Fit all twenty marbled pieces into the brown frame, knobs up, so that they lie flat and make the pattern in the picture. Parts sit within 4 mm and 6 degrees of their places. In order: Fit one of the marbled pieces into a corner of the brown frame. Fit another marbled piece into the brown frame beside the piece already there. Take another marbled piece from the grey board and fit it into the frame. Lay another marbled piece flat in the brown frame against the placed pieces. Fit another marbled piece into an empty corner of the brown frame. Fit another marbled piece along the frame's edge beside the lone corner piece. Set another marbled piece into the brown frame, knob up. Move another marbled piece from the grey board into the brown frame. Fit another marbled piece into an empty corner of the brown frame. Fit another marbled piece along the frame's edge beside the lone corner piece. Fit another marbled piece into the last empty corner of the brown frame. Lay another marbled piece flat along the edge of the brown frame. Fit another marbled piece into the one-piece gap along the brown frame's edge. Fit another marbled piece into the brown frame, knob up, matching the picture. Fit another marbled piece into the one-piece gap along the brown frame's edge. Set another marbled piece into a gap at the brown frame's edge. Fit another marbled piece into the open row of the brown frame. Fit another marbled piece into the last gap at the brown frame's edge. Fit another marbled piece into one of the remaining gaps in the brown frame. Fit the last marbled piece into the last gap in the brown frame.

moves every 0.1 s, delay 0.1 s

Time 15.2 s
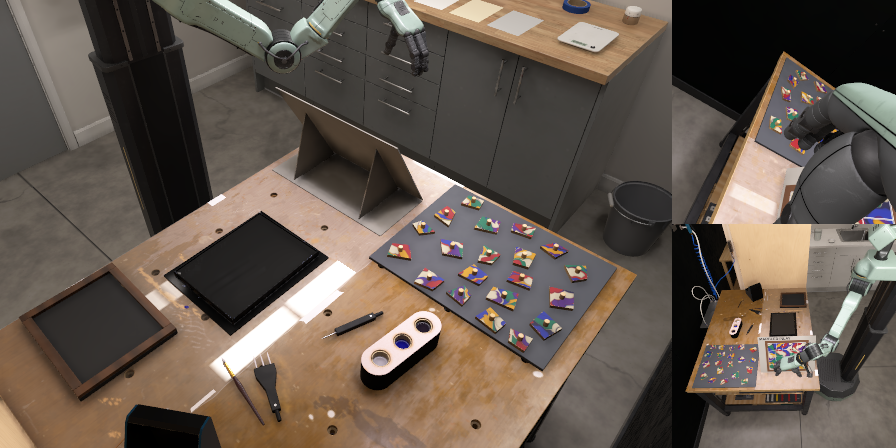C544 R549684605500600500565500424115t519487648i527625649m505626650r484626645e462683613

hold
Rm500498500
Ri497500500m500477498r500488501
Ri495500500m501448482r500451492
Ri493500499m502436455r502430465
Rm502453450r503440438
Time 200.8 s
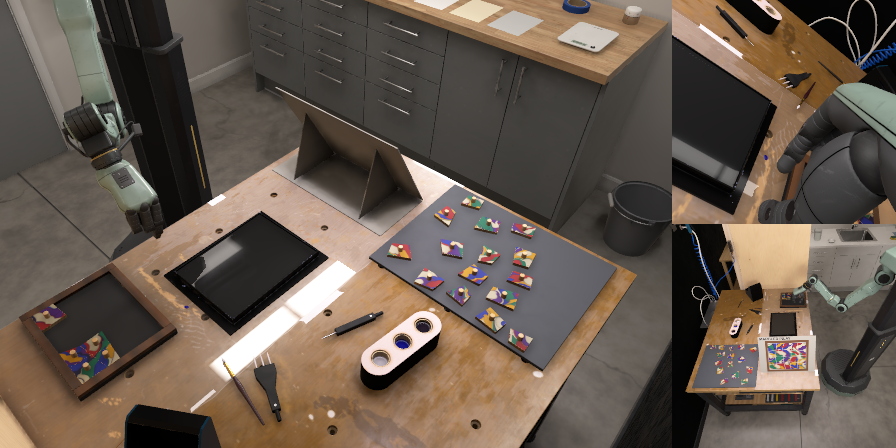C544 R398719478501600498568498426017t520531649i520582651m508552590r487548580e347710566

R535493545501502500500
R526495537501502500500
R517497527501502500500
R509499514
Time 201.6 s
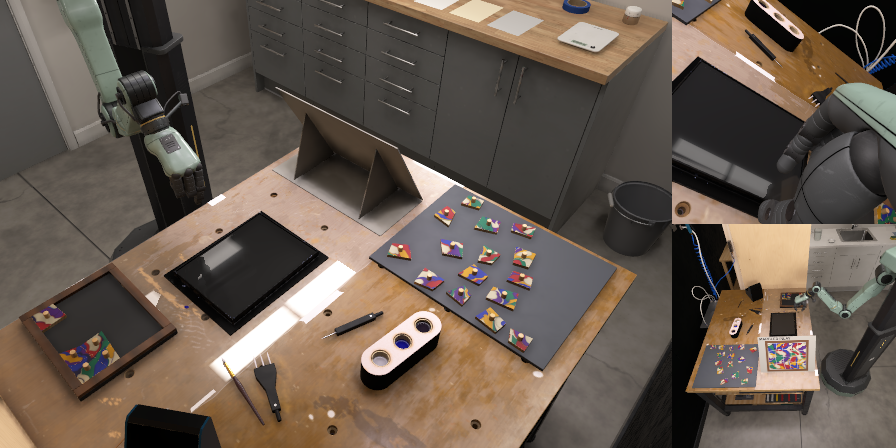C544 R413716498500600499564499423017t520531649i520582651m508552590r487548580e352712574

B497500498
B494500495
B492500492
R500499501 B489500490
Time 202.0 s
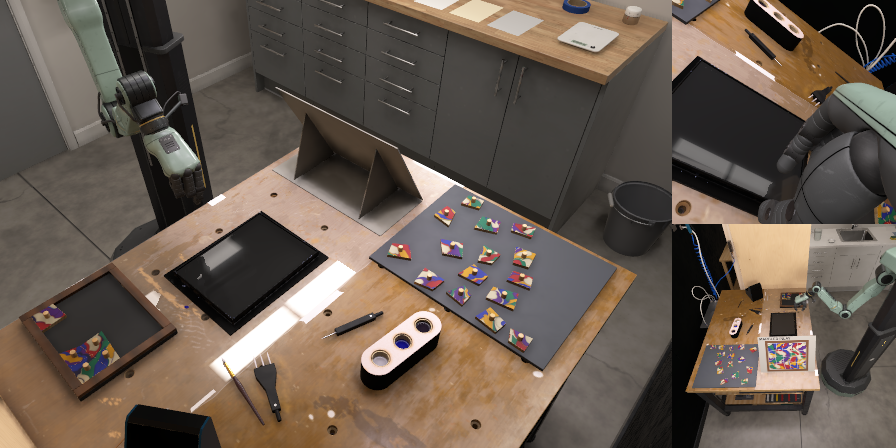C544 R412716499500600500564500423017t520531649i520582651m508552590r487548580e352712576

B485500487
B483500485
B480500483
B477500480
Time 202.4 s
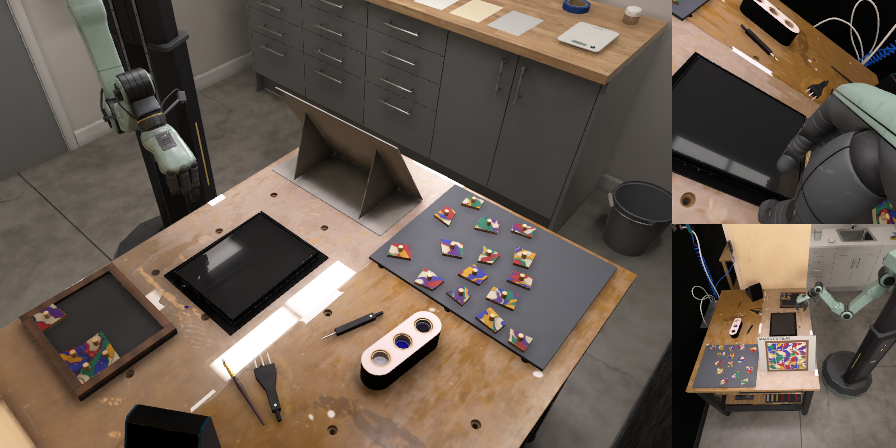C544 R410716502500600500560499420017t520531649i520582651m508552590r487548580e352712582

B475501477
R499500500 B472501475
R499500500 B469501475
B467501473
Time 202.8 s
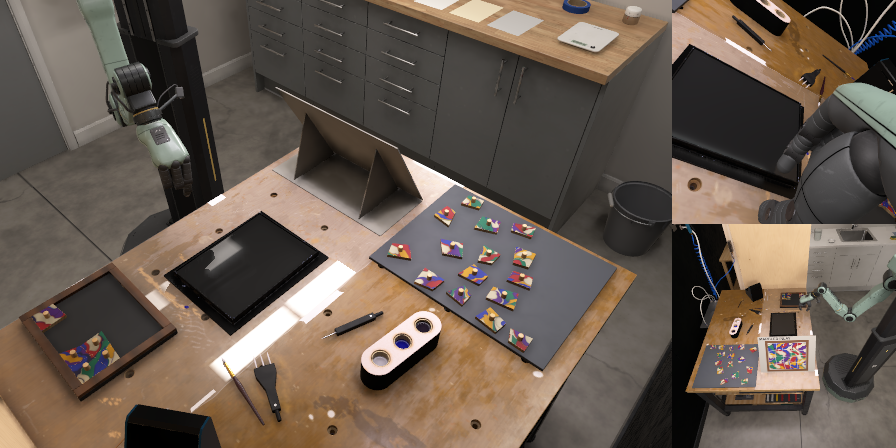C544 R405716508500600500554499416017t520531649i520582651m508552590r487548580e354712593

B465501470
B462501467
B459501464
B457502463
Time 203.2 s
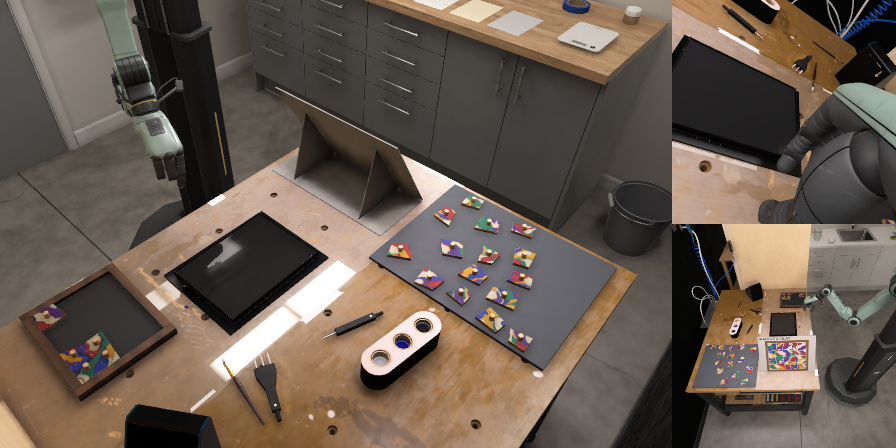C544 R399716516500600500546500411017t520531649i520582651m508552590r487548580e357712606

B455502461
B453502460
R500500500 B451502458
B449502456
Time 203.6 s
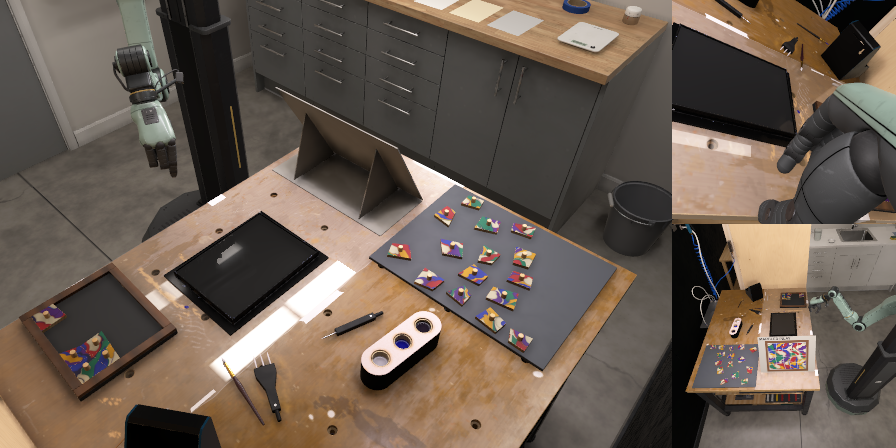C544 R394716528500600500534499406017t520531649i520582651m508552590r487548580e363712623

B448502455
B446503453
B444503451
B442503452
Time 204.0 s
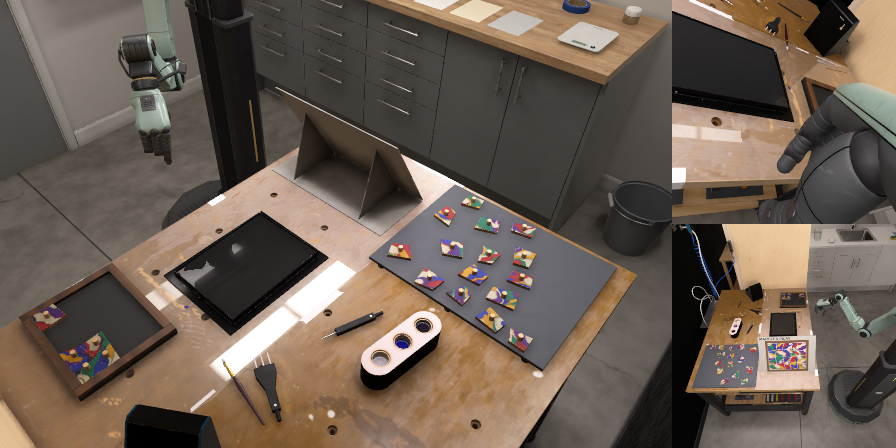C544 R388716542500600499520499402017t520531649i520582651m508552590r487548580e373712640

B441503450
B440503448
B438503447
B437503446
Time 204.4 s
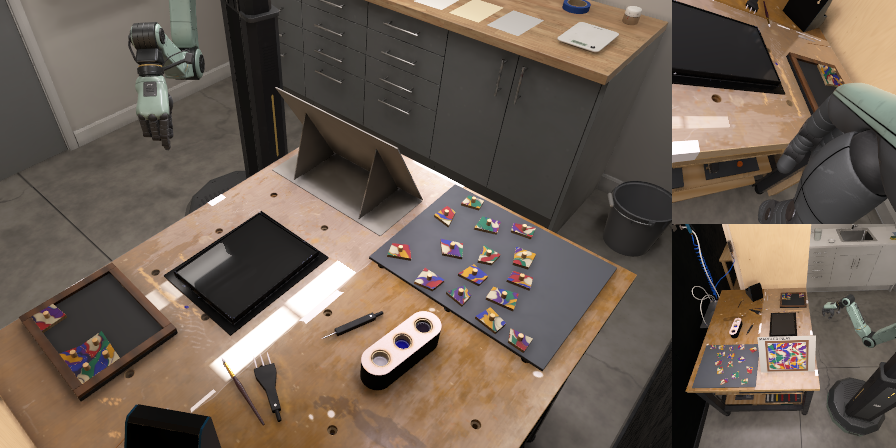C544 R386716558500600499504499400017t520531649i520582651m508552590r487548580e387712658

B437504445
R500500500 B436504444
B435504446
B434504445
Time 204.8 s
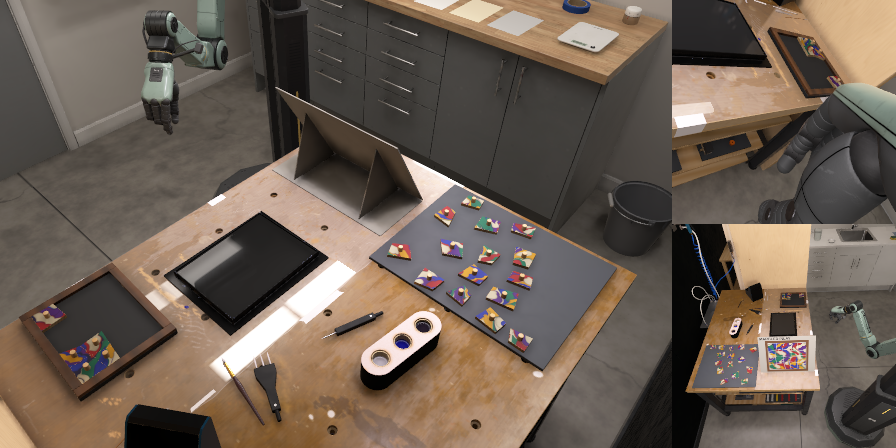C544 R386716576500600499486499401017t520531649i520582651m508552590r487548580e404712675

B434504444
B434504444
B433504443
B433504443
